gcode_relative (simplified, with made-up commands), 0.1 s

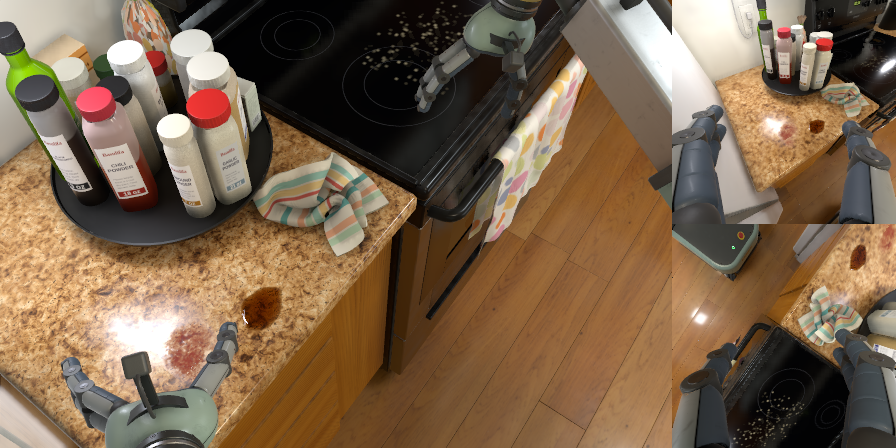R 595 -324 1148, 11 26 -96, 74 62 26, 111, tips 0 -63 149, 12 65 149, -12 65 149. L 638 219 1227, 74 -44 -51, -55 -83 -8, 126, tips 0 75 145, 12 -74 147, -12 -74 147. Camera 331 302 1820, 36 -43 -83, -80 -60 -3

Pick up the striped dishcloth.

T1 G91 G1 X7.3 Y7.5 Z-6.3 A2.9 B-0.1 C-7.1 S116.3
